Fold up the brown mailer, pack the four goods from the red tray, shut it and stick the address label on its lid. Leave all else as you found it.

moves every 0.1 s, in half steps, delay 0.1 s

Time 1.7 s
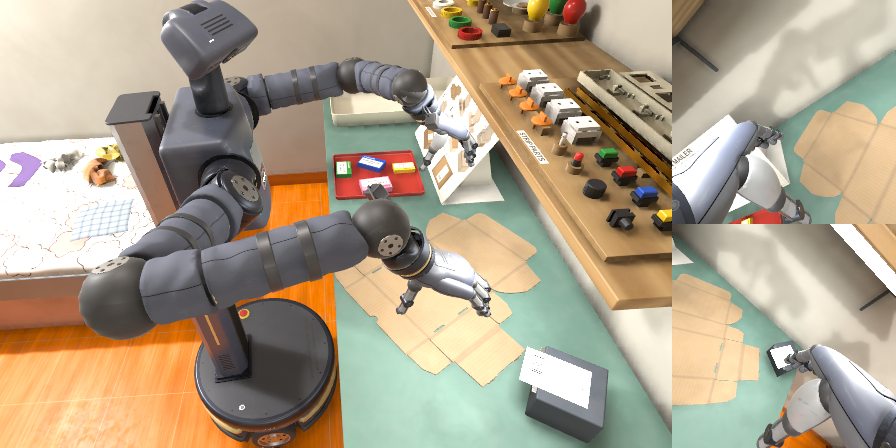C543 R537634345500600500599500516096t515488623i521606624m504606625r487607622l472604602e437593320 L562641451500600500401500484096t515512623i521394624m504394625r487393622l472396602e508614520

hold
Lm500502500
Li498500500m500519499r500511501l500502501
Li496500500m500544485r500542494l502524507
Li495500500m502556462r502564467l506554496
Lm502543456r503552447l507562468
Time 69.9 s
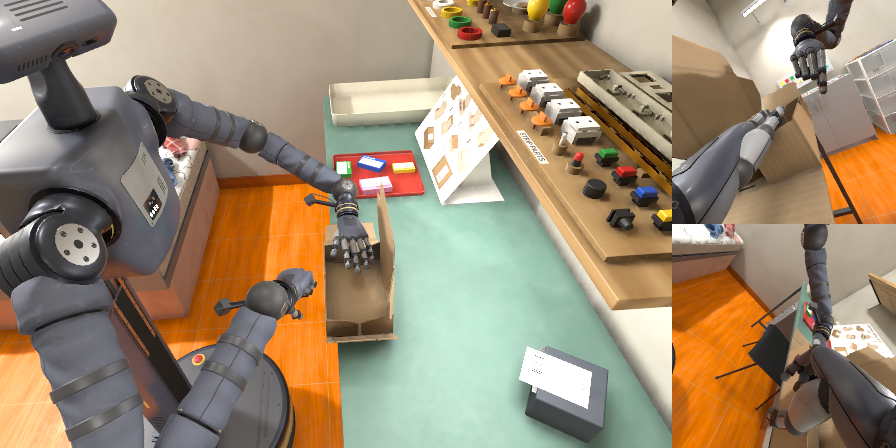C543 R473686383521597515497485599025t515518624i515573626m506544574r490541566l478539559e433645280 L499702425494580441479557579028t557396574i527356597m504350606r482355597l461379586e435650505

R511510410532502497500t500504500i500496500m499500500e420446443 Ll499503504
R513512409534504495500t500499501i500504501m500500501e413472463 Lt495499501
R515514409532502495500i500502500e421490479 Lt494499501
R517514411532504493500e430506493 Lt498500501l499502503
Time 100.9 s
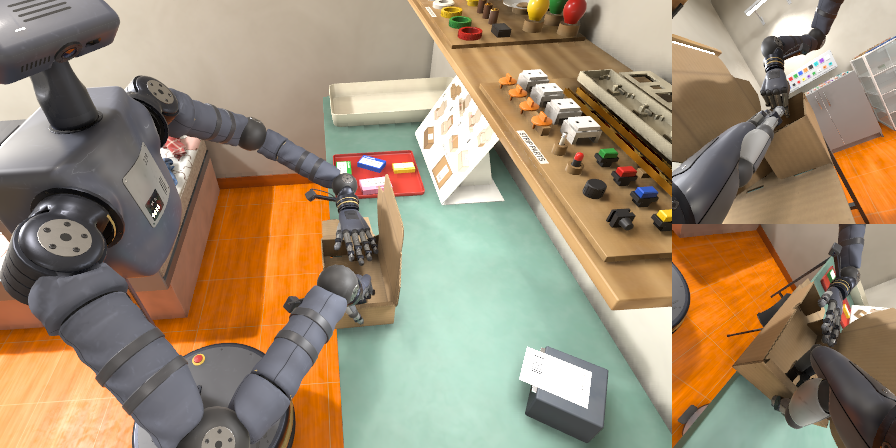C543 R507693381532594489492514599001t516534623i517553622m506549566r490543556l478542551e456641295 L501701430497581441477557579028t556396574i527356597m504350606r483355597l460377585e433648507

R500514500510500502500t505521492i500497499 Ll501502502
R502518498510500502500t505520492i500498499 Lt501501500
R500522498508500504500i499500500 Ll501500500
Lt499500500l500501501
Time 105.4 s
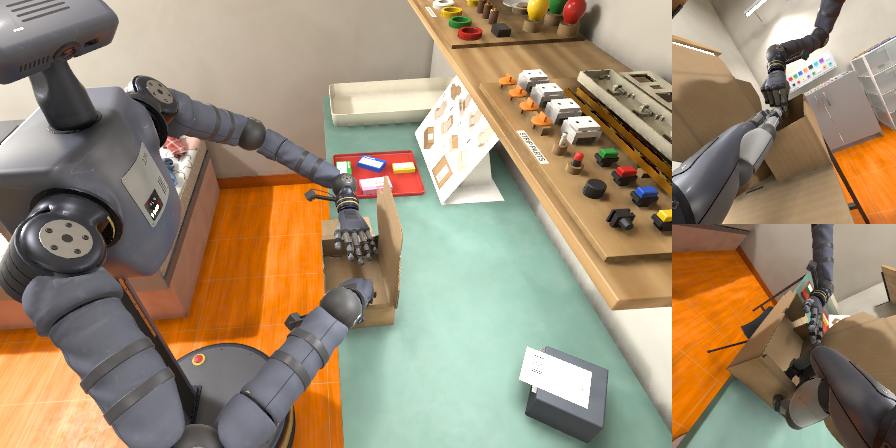C543 R507691380531595507491495600000t515536622i519554622m506546565r490541557l479541552e451640290 L500701430497581441477557579027t552396574i527356597m504350606r483355597l460377585e433648507

Lt497499500l500501501
Rt504527488r500501499
Ll500501501
hold
Ll499501502
R502512504t505525490i504479489 Lm500501500
R502516504t504521492i503482492m500500499 Lm500497496
R502522504t504519493i503485493 Lm500496495l500501501
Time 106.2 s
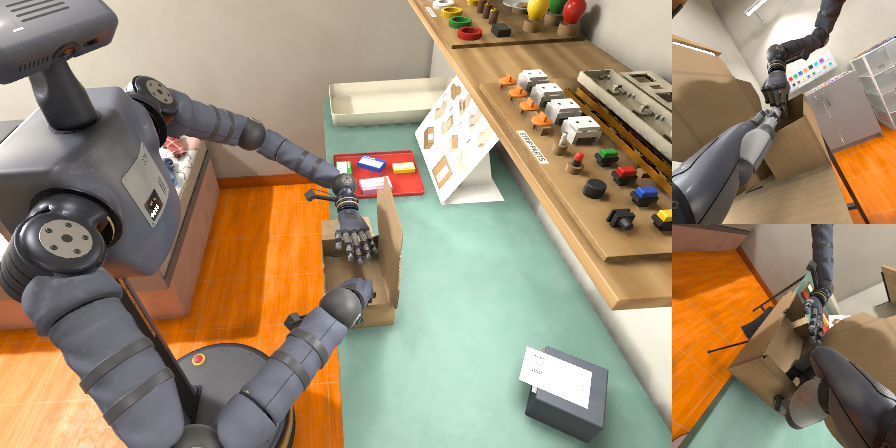C543 R507691380531595507491495600000t515536622i517553622m506546563r490543556l478542551e451640290 L500701430497581441477557579025t550394574i527356597m504352608r483355597l460376585e433649507

R502526502t503517494i502487494 Ll500501501
R500532502t502518494i500488495
R498538502t501517494i497489495
R500538502t503517494i502491496 Ll501501501
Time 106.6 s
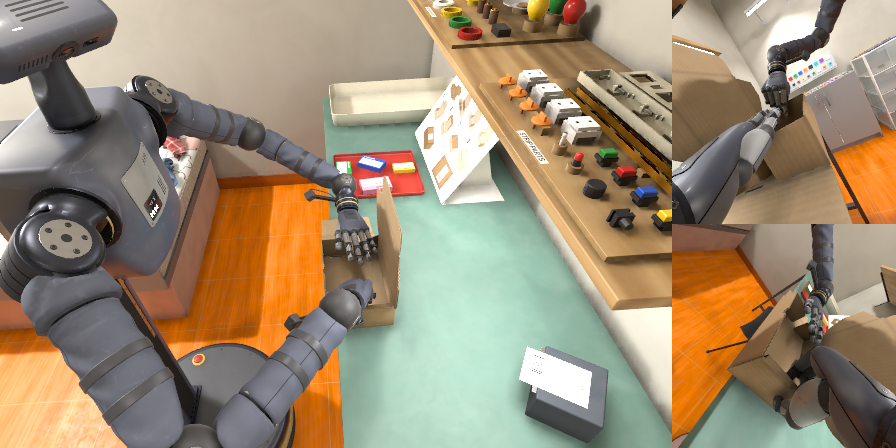C543 R507692380532595508491495599000t514535622i517553622m506546561r490543556l478542551e451641290 L500701430497581441477557579026t549394574i527356597m504350606r483355597l459377585e433649507

R502538502t503517495 Lm500501500
Rt503517495i501492497 Lm500497496l501501501
Rt503517495 Ll500501501
Lt501500500
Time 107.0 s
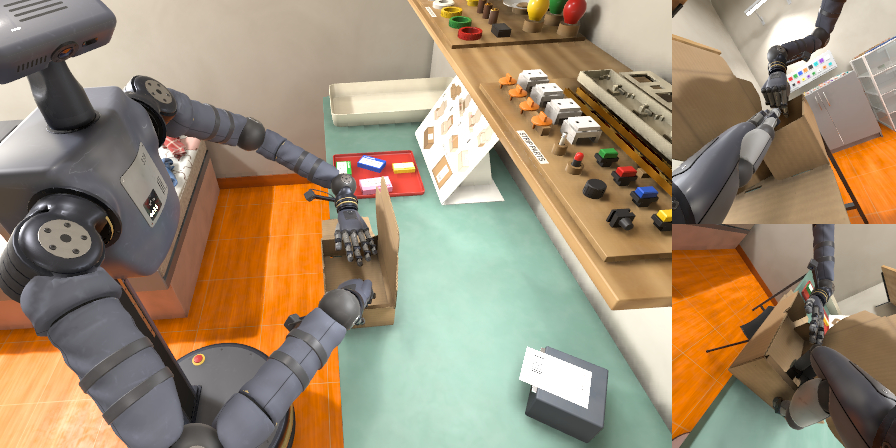C543 R507692381532594507491495600001t514533623i518552621m506546560r490543556l478542551e451641290 L500701430497581441477557579025t549394574i527356597m504351608r483355597l461377585e433649507

R502530498498498504500t502512496i500495498 L502504502
R502518498488498502500t501504499i501499499m500500501 L502484506
R502508498480500501500t500499500i501501500 L498464512502500500500t501501500
R502506500484500501500t500497500i501501500 L485452529508500492500t504501500l500500499
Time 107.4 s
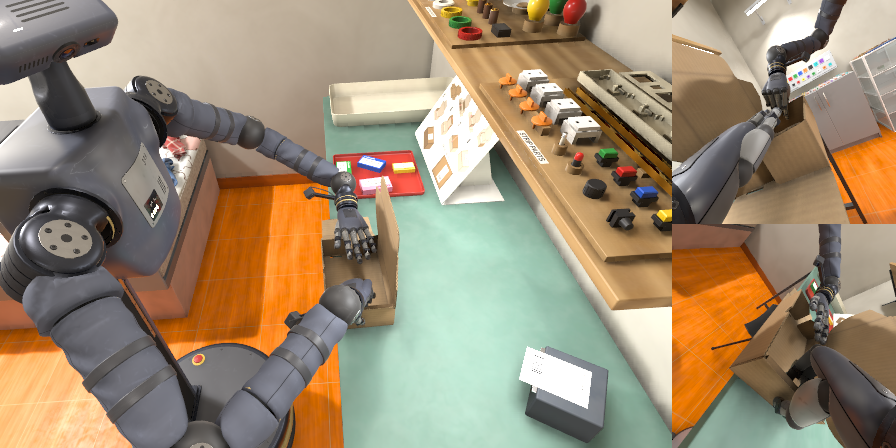C543 R507692381532595504491499600001t514534623i517553622m506546560r490543556l478542551e452641291 L500700431496581441477557579026t550394574i527356597m504350606r483355597l460378586e433648508

R500496498496500500500t500496500i500502500 L466452545515498485500t505502500l500499499
R500460496504500500500t500494500i500504500 L450460558519498479500
R500430504508500502500t501493501i499510502m500499504r500498502l500499501 L442472568521498475500t502501500e430434567
R499434528506500506500t501486501i498520503m500497507r500498506l501498505 L441490576523498475500
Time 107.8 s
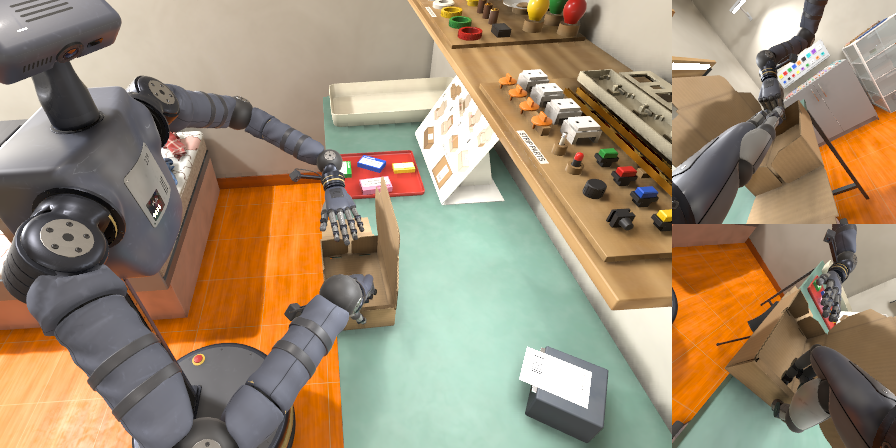C543 R507689380531595499491504600007t514529623i518556622m506546561r490543556l478542551e454639291 L494691440505586450481550584027t554396574i527356597m504350606r483355597l460377585e423639520

R502458554504500508500t501480501i498527503m500500507r500500505l500499503 L445502580523498475500
R505480576500500510500t500475501i498530502m500498508r500499503l501498506 L447508580521498475500
R505498584498500512500t500475500i499526500m500500506r500500502 L447508582521498475500m500501500
R503520572500500510500t501481499i500518499m500499505 L445508580523498475500m500497496
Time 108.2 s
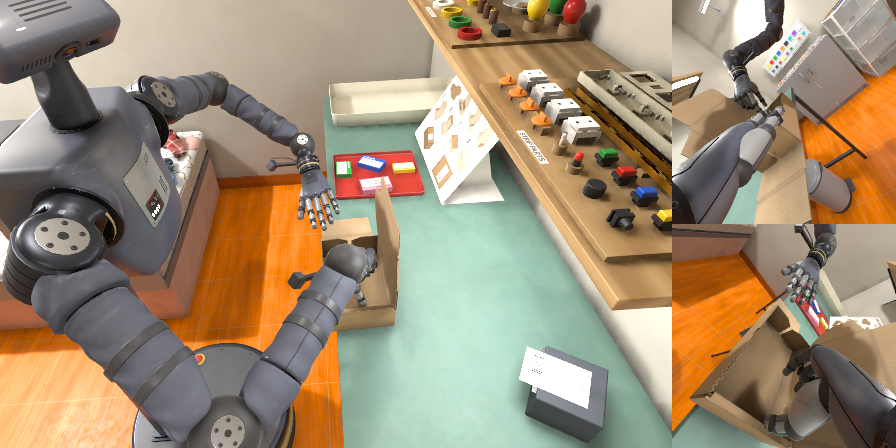C543 R508679393525597502491501600047t514505625i515589626m506544571r490541561l479540556e460638298 L480690460526591467489536592028t555396574i527356597m504350606r483355597l460377585e407624531

R500542550500500506500t501487498i500512498r500500502l500500502 L451508572521498479500m500496495
R499566522r500500502 L471504541514498488500
R500580506 L492502512
R502574498r500500502e488522506
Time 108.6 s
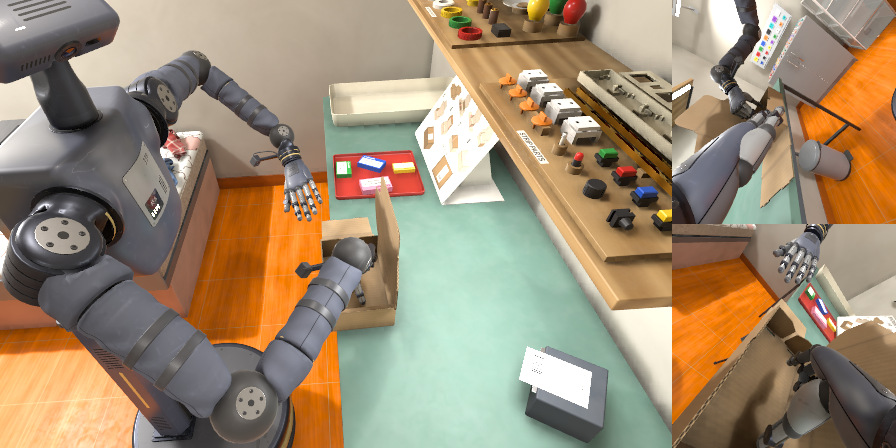C543 R507690402521598501491501600071t515488623i515605624m506544574r490541564l479539559e464642309 L472691473538590480491525596028t555396574i527356597m504350606r483355597l460377585e395611535

R500558500
R500544500 Lm500501500
R498536500r500500501 L498500500m500497496
R498534496
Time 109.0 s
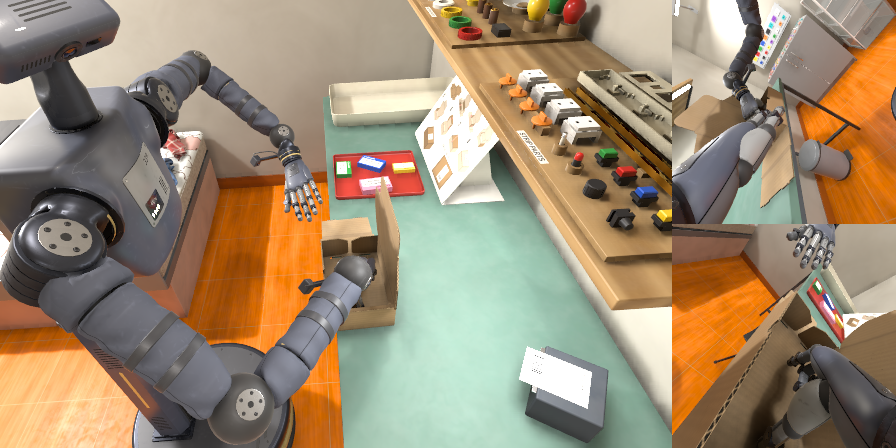C543 R508699402521598503491499600073t514486622i514604624m506544574r490541565l479539559e462646310 L472691473538590480491525596027t555396574i527356597m504351608r483355597l460377585e396611535

Rt502503501i502502499
hold
Rt504504501i504504499
Rt504505502
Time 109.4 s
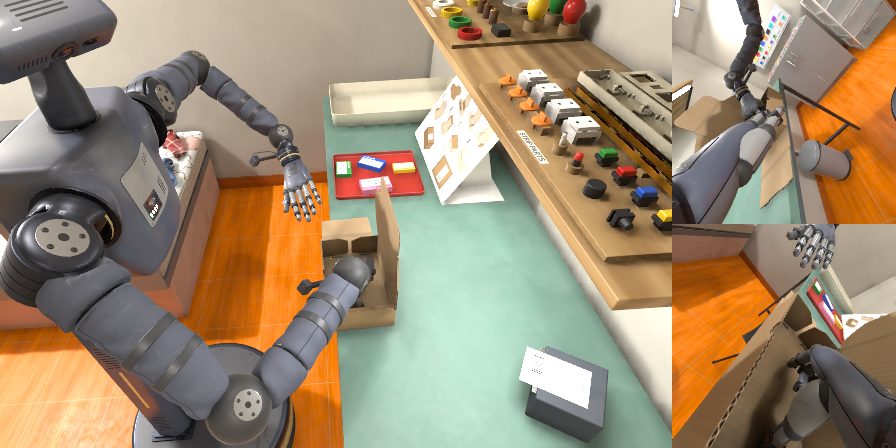C543 R507699403522597503491499600073t513485622i513603624m506544574r490541566l479539559e462647310 L472691473538590480491525596028t555396574i527356597m504350606r483355597l460377585e396611535

Rt504506503i504505499
Rt505506503i505505499 Lt501500500
R502532496t505506502i505505499 Lt512510506i497506507m500504503r500502502
Rt505506502 Lt523536522i493517516m499550520r500525518l501510509
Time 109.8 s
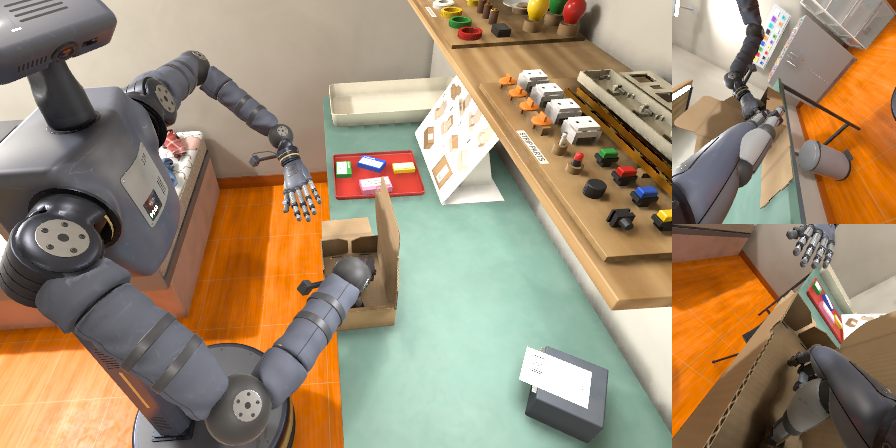C543 R508699402522597503491499600073t514486622i514605624m506544574r490541566l479539559e462647310 L472691473538590480491525596028t556396574i527357597m504350606r483355598l460377585e396611535

Lt512565540i490530523m500593500r504576517l506543519
Rt505507502 Lt476587544i491530519m502594466r507599481l515576500
Rt505508503 Lt445584530i495523512m503557448r506575452l517571467
Ri504503499 Lt446556512i498511505m502517465r504532454l507541459
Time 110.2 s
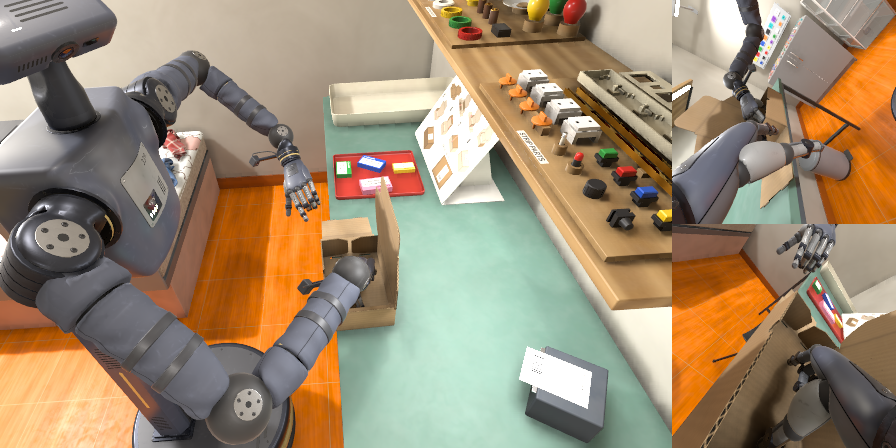C543 R508699402522597502491500600074t514486622i515606624m506544574r490541566l479539559e462647310 L472691473538590480491525596037t562470620i516387621m505449598r488446603l473437599e396611535

Lt470529499l505511472
Rt505508502 Lt491512497m500501496r500501493l504500491
Rt505509503i504504499 Lt494501500i500502501m500500498r500500496l502500496
L504528500500498494500t495489501i500509502
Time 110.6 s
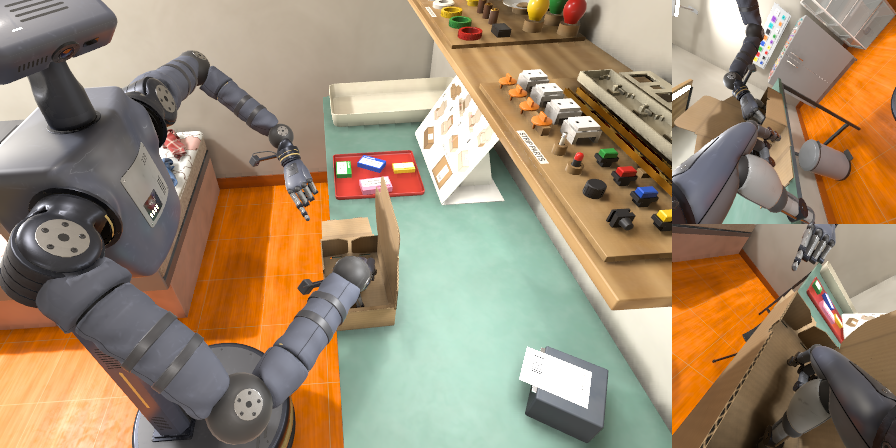C543 R508699402522597502491499600074t515486622i515605624m506544574r490541566l479539559e462647310 L472691473538590480491525596071t520512623i515394624m506457575r490460568l478462561e396611535

Rt505510503i504504499 L506568498499494486500t496484501i500512502
Rt505510503 L512584498501492480500t499487500i500513501
L522576501503494476500i500511500
L534552505503496482500t499499499i499511500e491566480
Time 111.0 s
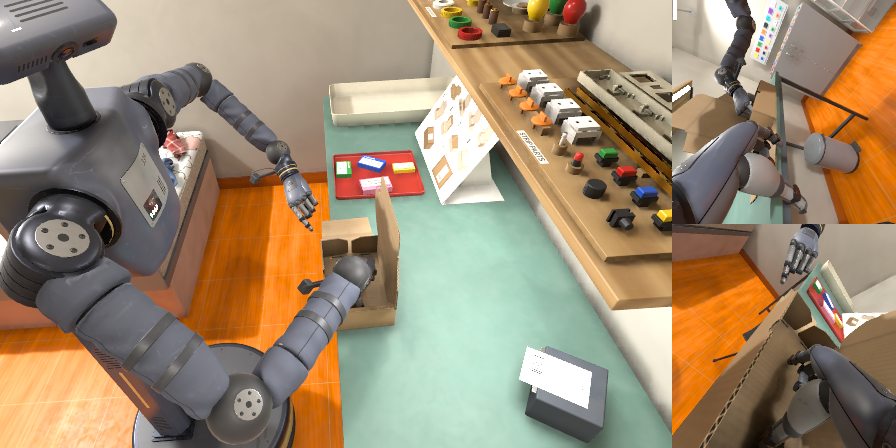C543 R508699402522597502491500600073t515487623i515607623m506544574r490541566l479539559e462646310 L474704472549585482490526596049t516496627i515408626m506456574r490460566l479461560e395619534

Rt505510503i504502500 L546526506502496492500t499499498i500504500e501552482
L546502504500498498500i500504500e510528490
Rt505510503i504501500 L536484503t500497500e508510496
Rt505511503 L522468503492502504500t500496500e500498500
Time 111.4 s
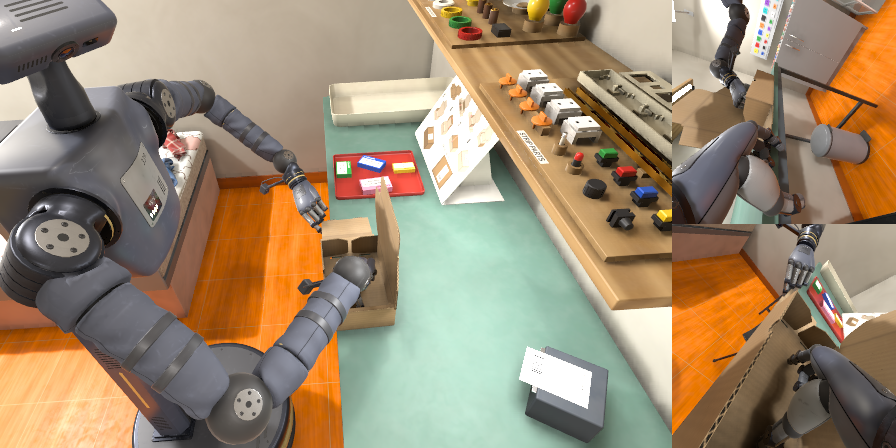C543 R508699402522597502491500600073t515487623i515607623m506544574r490541566l479539559e462646310 L482707473555582484490526596043t515494625i515416626m506456574r490460566l479461560e395630530

L514456501480502509500e498494502
Ri504500500 L514452497472504511500t500497500e498502500
L514452492468506511500t500500499i499501500e498516494
Ri504499501 L513456484464506509500t500495500i499506499m500500499r500499499l500500499e498530488
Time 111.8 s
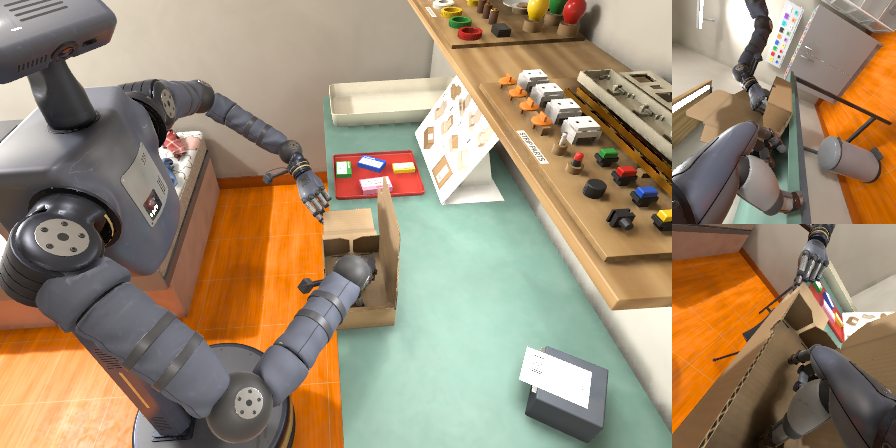C543 R508699402523597502492500600074t515487623i515608623m506544574r490541566l479539559e462646311 L483698472550581470492539592038t515491625i517419626m506456574r490460566l479461560e395630530

Rt505510503 L513462482462504507500t500501500i498500500m500501500r500499500l500499500e497540482
Ri505497502 L517464475466504507500t500492500i498505500l500500501e501544478
Rt505509502 L519464467470506509500t500490500i498504500r500500501l500500501e507544476
Rt505508502i505496502 L523466459476506509500e513544474
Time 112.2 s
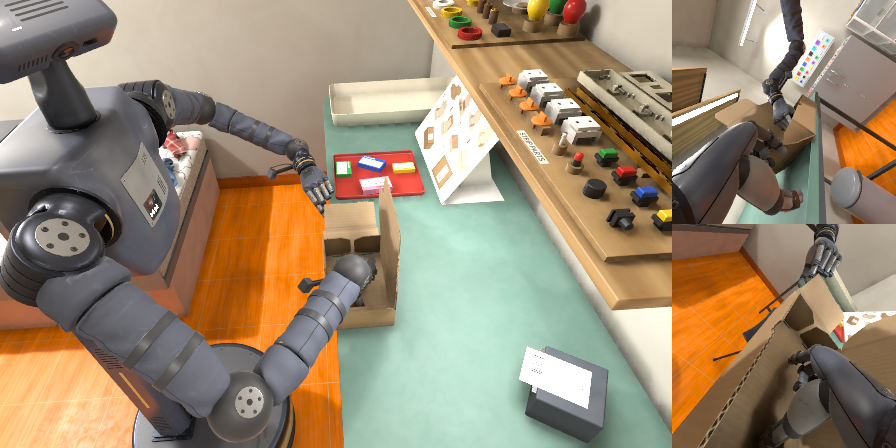C543 R508699403523597501492501600074t515487623i514608623m506544574r490541566l479539559e462646311 L485689466544574448493560580031t515487624i516425626m506457574r490459566l479461560e395637527

L524466453480506509500t500497500i499504499r500500499l500500499e515546471
Rt505508502i506496502 L528470449484506507500t501494499i500508499m500500498r500500497l500500498e519548467
Rt504507502i506495502 L532474447486504506500t501489498i501512498m500500497l501500497e527540471
L538480449490502504500t501487497i501511497m500500497r500500497
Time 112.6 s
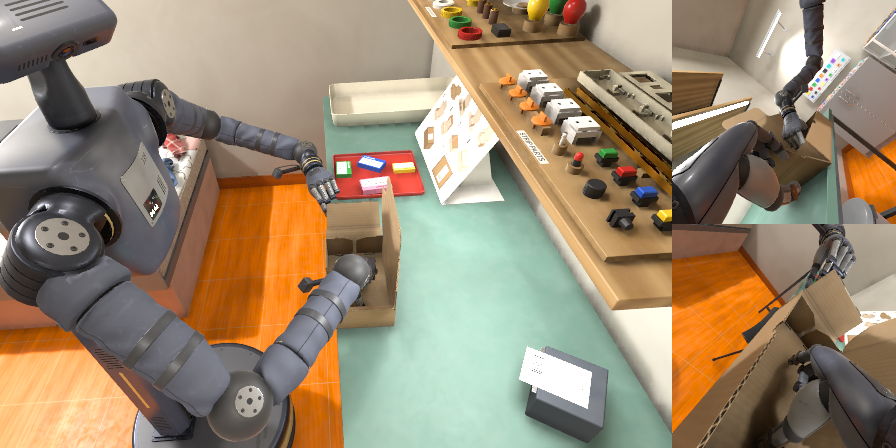C543 R508699403523597501492501600075t515486622i514608623m506544574r490541566l479539559e462646311 L489682456538568437494570571017t515478624i516434625m506457573r490459564l478461559e398647521

Ri507494503 L540486451494498500500t499502500i498490501m500499502r500500502l500500501
L531492465t499507502i497484503m500500502r500500502l500500502
Ri507493503 L515498483i497481503m500500502
Rt504507501 Li498488501m500500501r500500501
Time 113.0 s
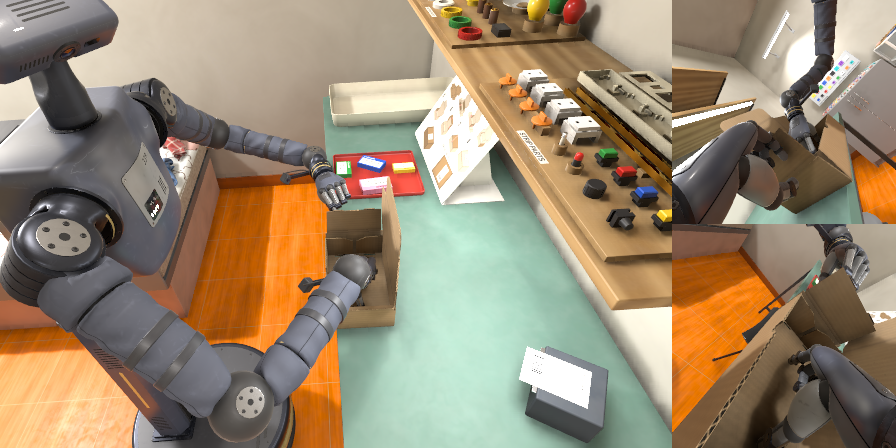C543 R508699403523597501492500600075t515486622i515608623m506544574r490541566l479539559e462646311 L495679447537565434493573568018t515476624i515430625m506457574r490460565l479461559e404652516

Rt504506501i507493503 Lt500501500i499492500
Ri507492503
Rt506506501 Li500498500
Ri506490503 Li500501500
Rt504506501i506490504 Li500502500
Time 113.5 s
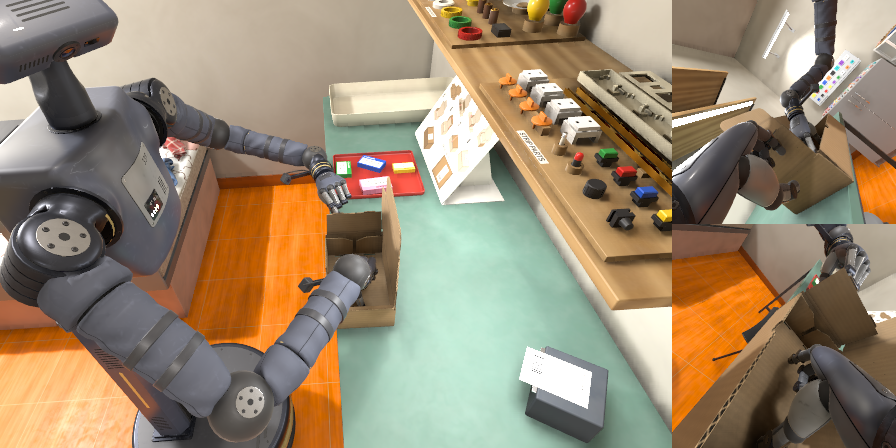C543 R509699403523597501493501600075t515486622i515608623m506544574r490541566l479539559e462646311 L495679447538565434493573568024t515478624i514422626m506457574r490460566l479461559e405652516

Ri506489504 L504502500500500500500i500503500
Li500503500
Ri506488504 L504502500i501504500
L504502500500500500500
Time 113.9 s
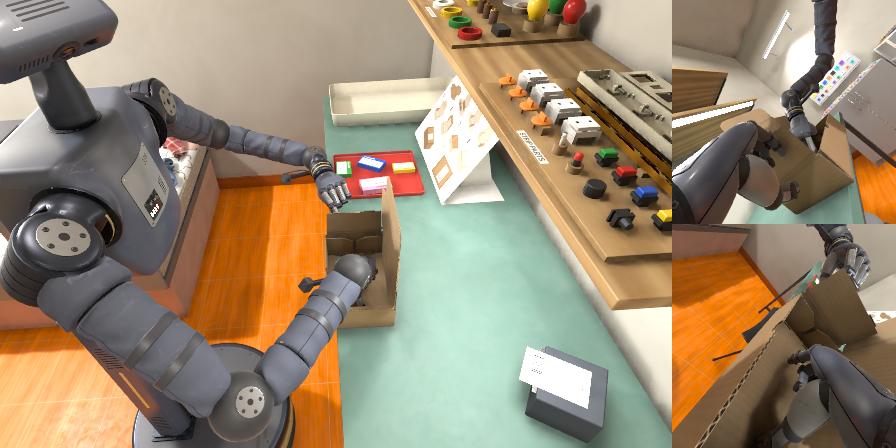C543 R508699403523597501492500600075t515485621i515608623m506544574r490541566l479539559e462646311 L495679447538565434493573568022t515478624i514425626m506457574r490460566l479461559e405652516

Ri506488504 Li501503500
Ri506487504
Rt503507501 Li500502500
Ri506486504 Li500501500
